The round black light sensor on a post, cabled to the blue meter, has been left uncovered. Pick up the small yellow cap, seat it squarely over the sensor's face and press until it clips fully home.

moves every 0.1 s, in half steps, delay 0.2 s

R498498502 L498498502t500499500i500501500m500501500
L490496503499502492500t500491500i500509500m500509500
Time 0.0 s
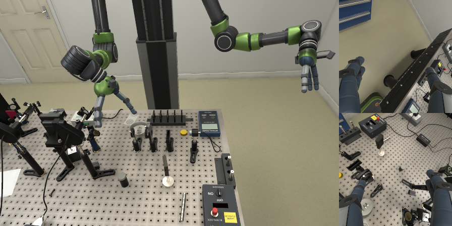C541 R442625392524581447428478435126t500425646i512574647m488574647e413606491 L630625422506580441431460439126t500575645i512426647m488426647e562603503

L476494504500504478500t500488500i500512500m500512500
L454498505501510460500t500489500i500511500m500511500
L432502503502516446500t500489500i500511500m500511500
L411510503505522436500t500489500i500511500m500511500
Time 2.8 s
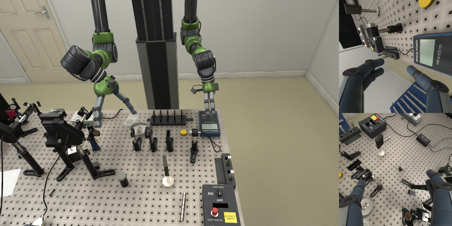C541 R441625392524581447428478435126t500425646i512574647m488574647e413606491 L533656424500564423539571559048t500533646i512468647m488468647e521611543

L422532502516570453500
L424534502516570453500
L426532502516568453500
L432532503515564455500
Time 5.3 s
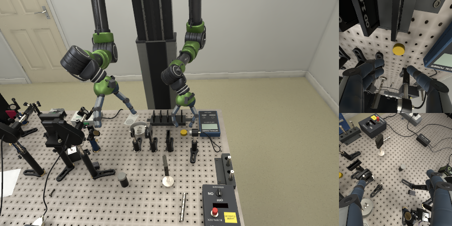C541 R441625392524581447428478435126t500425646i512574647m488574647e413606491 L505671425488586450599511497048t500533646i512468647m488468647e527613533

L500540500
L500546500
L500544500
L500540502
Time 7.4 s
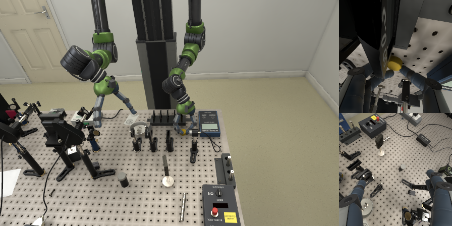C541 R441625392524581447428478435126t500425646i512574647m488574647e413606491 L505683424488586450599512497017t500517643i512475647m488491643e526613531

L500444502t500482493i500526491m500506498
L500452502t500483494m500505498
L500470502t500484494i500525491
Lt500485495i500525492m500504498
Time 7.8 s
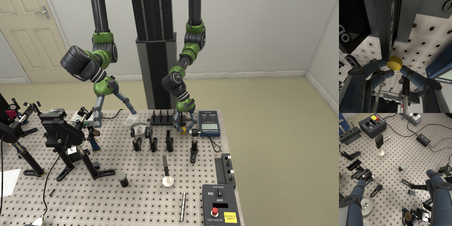C541 R441625392524581447428478435126t500425646i512574647m488574647e413606491 L505677424488586450599512497017t500517643i512475647m488491643e527613532

Lt500487495i500524492m500503498
Lt500487496i500523493
Lt500488496i500522493m500502499
R500496502 L500494500500502500500t500489496i500521493m500501499
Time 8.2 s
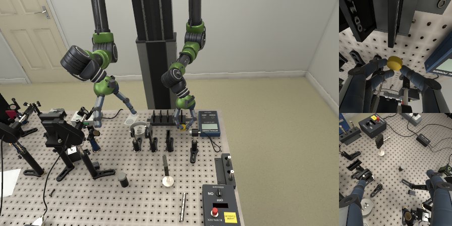C541 R441625392524581447428478435126t500425646i512574647m488574647e413606491 L505674424488586450599512497017t500518644i512475647m488491643e527613532

R498480496494500500500 L498476494498508496500t500489496
R495458488488502499500 L497454486499518490500t500490497
R490432479482502499500 L494430471500530480500i500520494
R482414475478504500500 L491416459504540470500
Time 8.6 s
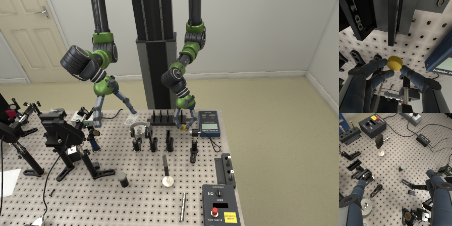C541 R441624391524581446428478435126t500425646i512574647m488574647e413606491 L504672424488586450599511494018t500518644i512476647m488491643e527613532

R474402472474506500500 L490412449509546461500m500500499
R466396471472506500500 L486414443511550455500
R458394473472508500500 L486424443516550451500
R450394476472510502500 L486432445520548449500t500486495i500522492m500503499
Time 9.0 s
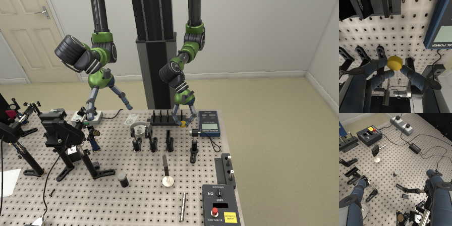C541 R438608386522572434426469441126t500425646i512574647m488574647e412605488 L503659416493590456595492470018t500518644i512476647m488491643e524614525

R441398482474512502500 L488442447524544448500t500484493i500525491m500505498
R433400485474514502500 L488450449526542448500t500483493
R425408490478516502500 L489460453528540448500m500506498
R418418492480516502500 L489470457532538448500t500486495i500524491m500504498
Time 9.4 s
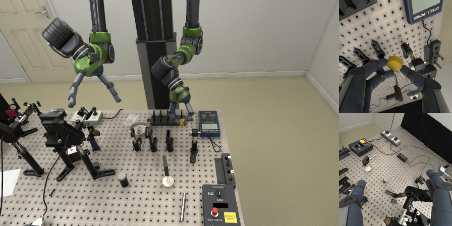C541 R429592382518562424423461450126t500425646i512574647m488574647e410603484 L501649407509594467579473445017t500518644i512476647m488491643e519613513

R416432496482516503500 L491480461534536446500t500484494i500526490m500506497
R418446500486516503500 L491488465538534447500i500525491
R424460502488516501500 L492498469540532449500t500487496i500523492m500503499
R431470505492514501500 L494508473542528449500t500491498i500520494m500499500
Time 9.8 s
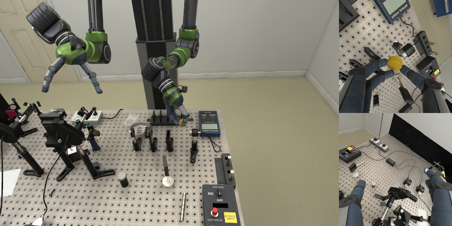C541 R417581380511555417420456460126t500425646i512574647m488574647e405602482 L500646402528594479560466428017t500518644i512476647m488492643e512611501

R441480506494512502500 L496518480544526453500
R452488504498510502500 L497526486543522455500t500491497
R468494504 L501534492543518461500t500492497i500515495m500499500
R484496503500504500500 L502538496541516465500t500493498i500514496
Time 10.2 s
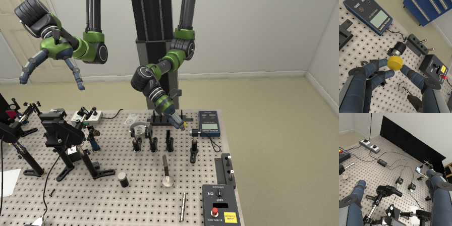C541 R405576381504551414417453469126t500425646i512574647m488574647e402601482 L500648397553584496536473411018t500519645i512476647m488491643e506607491

L502538500536512471500i500516495m500499500
L504536504532510476500
L504530506528506480500
L504524506521504486500
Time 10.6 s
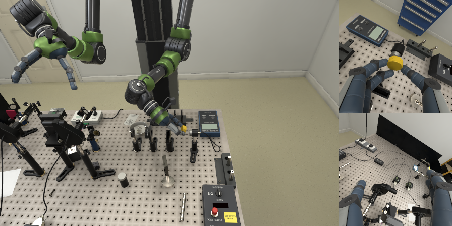C541 R403576381503551414417454470126t500425646i512574647m488574647e401601482 L500653397567574507527486405019t500520645i512477647m488490643e501603484

L502516504515504491500
hold
L502502502
hold
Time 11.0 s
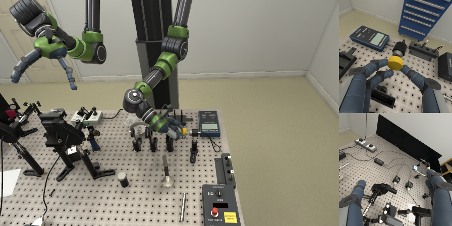C541 R403576381503551414417454470126t500425646i512574647m488574647e401601482 L501657397573567514523495403020t500520645i512477647m488490643e498601480

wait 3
R504498504
R504496504 L504498502
hold
R504496504
hold
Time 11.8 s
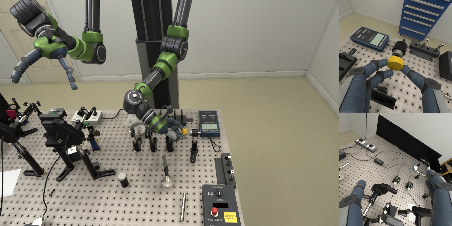C541 R403576381503551414417454470126t500425646i512574647m488574647e401601482 L501657397573567514523496403020t500520645i512477647m488490643e498601480

hold
hold
L510502505508508495500
L517506507515516491500
L521506508515516491500
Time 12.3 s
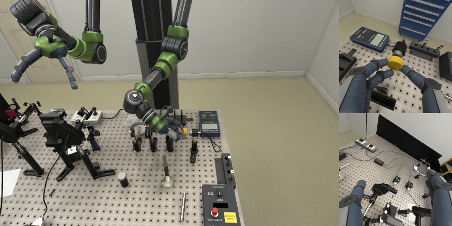C541 R403576381503551414417454470126t500425646i512574647m488574647e401601482 L501657397573567514522496403020t500520645i512477647m488490643e499601480

L520502503
L516502503
L514502503
L510506503500502496500
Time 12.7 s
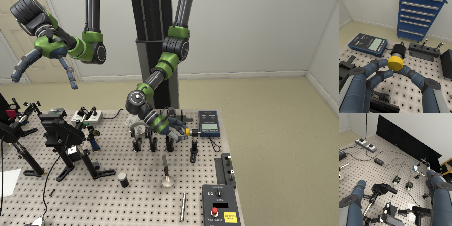C541 R403576381503551414417454470126t500425646i512574647m488574647e401601482 L504658398577563513515502401020t500520645i512477647m488490643e500602482

L508506505499502492500
L506506504497504482500
L506504504498506476500
L506504502498506478500
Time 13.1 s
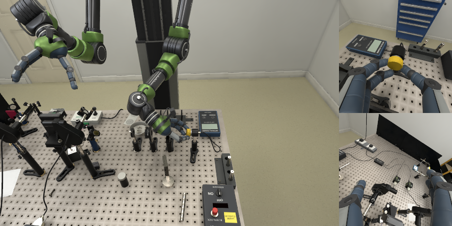C541 R403576381503551414417454470126t500425646i512574647m488574647e401601482 L505659398580558512514501401020t500520646i512477647m488489643e500602482

L506502502499506484500
hold
hold
Lt500493498i500514496
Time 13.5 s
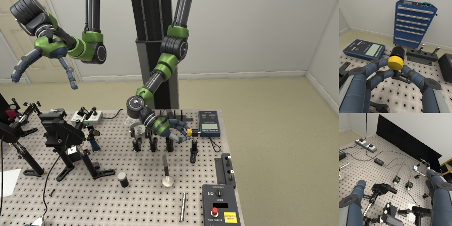C541 R403576381503551414417454470126t500425646i512574647m488574647e401601482 L506659398585551509511499401020t500520646i512477647m488489643e498601481

Lt500491497i500516495m500501499
L502498502
hold
Lm500502499
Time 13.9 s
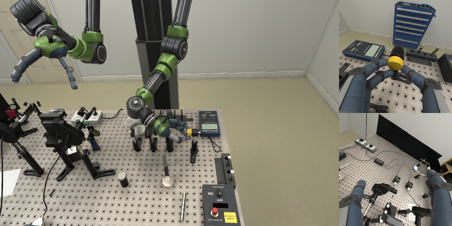C541 R403576381503551414417454470126t500425646i512574647m488574647e401601482 L506659398586551509511499401020t500520645i512477647m488489643e498601481

L508498503
L514498501
L518498501
L520498502t500490497i500517495m500503499
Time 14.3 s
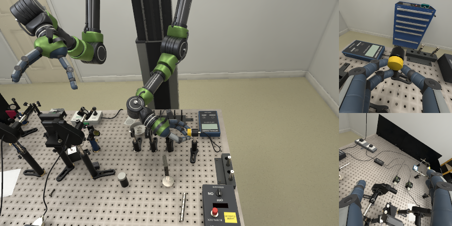C541 R403576381503551414417454470126t500425646i512574647m488574647e401601482 L506659398586551509511499401019t500520645i512477647m488489643e498601481

L522498502t500488496i500519494m500505498
R506498502 L524498502t500486495i500521493m500507498
Lt500485495i500522493m500508497
Lt500483492i500519494m500506498
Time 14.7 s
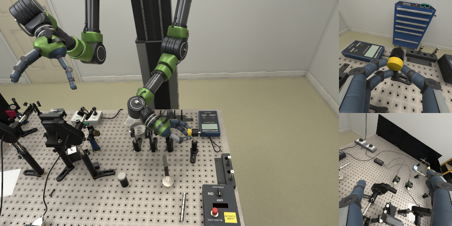C541 R402576381503551414417454470126t500425646i512574647m488574647e401601482 L507659398585551509511499401019t500519645i512477647m488489643e499602482

L522498502t500482492
hold
Lt500480491i500523493m500509497
Lt500478489i500525491m500511496
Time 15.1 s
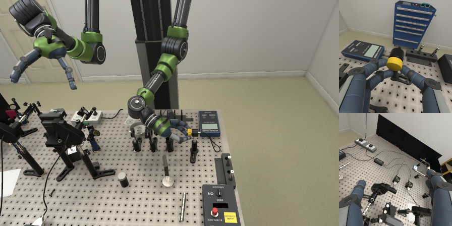C541 R403576381503551414417454470126t500425646i512574647m488574647e401601482 L507659398585552509511499401018t500517644i512475647m488488643e499602482

R508496505 Lt500476489i500527491m500513496
R506496504 L512498505
L504498504t500482492i500521494m500510497
L504498506t500494498i500507499m500503499
Lt500501500i500499500m500499500
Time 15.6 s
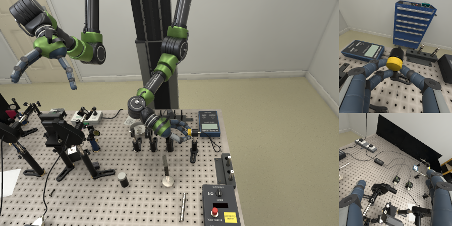C541 R403576381503551414417454470126t500425646i512574647m488574647e402601482 L507659398585551509511499401018t500517644i512475647m488489644e499602481

R502498504 Lt500502500i500498500m500497500
L506498504t500502500i500497500m500495500
R502498504 Lt500503500i500496500m500494501
R502498504 L504498504t500509501i500494500m500483503
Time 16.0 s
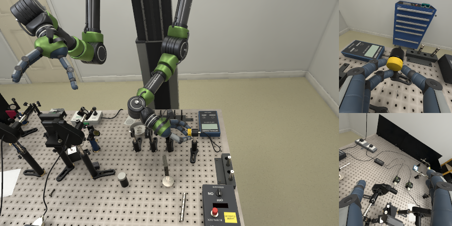C541 R403576381503551414417454470126t500425646i512574647m488574647e401601482 L507659398585551509511499401023t500521644i512473647m488489642e499601481

R502498504 Lt500510501i500498499m500479504
R504498502 Lt500507501m500481503
Lm500493501
L502496500t500504500i500498500m500497500
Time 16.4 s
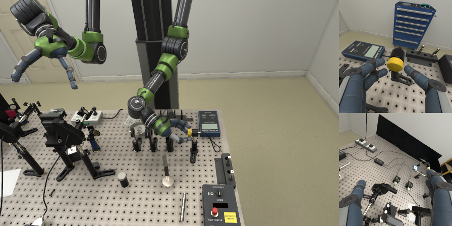C541 R403576381503551414417454470126t500425646i512574647m488574647e401601482 L507659398586551509511499401042t500529645i512470647m488470646e499601481

L496486500
L486472499t500503500
L472452500
L460434499i500499500
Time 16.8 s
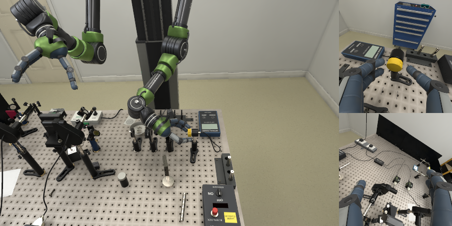C541 R403576381503551414417454470126t500425646i512574647m488574647e401601482 L506658398586551509511499401048t500533645i512469647m488468646e499601481

R502498504 L452418496
L448414496
L454420497
L462434497
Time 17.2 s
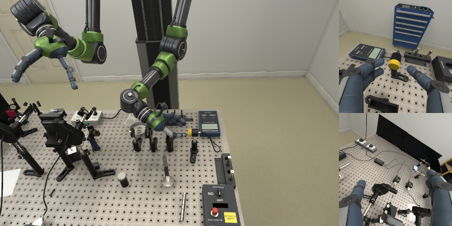C541 R403576381503551414417454470126t500425646i512574647m488574647e401601482 L498645397586551509511499401049t500533645i512468647m488467646e496601481

L476456500
L488474501
hold
hold
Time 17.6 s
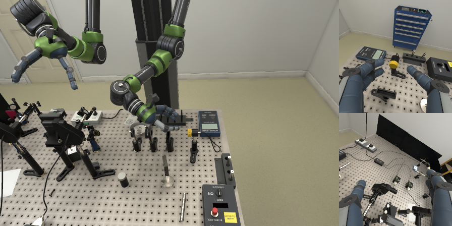C541 R403576381503551414417454470126t500425646i512574647m488574647e401601482 L494638397586551509511499401049t500533645i512468647m488467646e494599480

hold
hold
hold
hold
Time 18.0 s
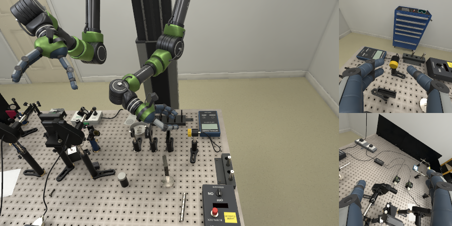C541 R403576381503551414417454470126t500425646i512574647m488574647e401601482 L494638397586551509511499401049t500533645i512468647m488467646e493599480

hold
hold
hold
hold
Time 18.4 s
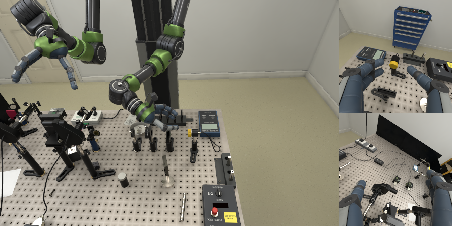C541 R403576381503551414417454470126t500425646i512574647m488574647e401601482 L494638397586551509511499401049t500533645i512468647m488467646e493599480

hold
hold
hold
hold
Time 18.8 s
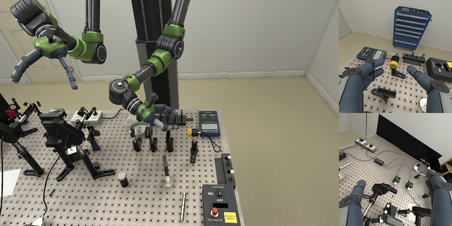C541 R403576381503551414417454470126t500425646i512574647m488574647e401601482 L494638397586551509511499401049t500533645i512468647m488467646e493599480

done
